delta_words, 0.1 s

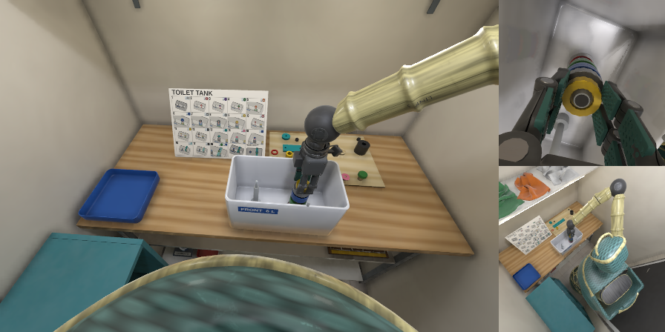R 172 528 387, 0 100 0, -2 0 -100, 40. Base. Camera 703, 0 75 66, 100 0 0

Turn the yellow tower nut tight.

R up 1 tipaway 0 open 10 B500500500
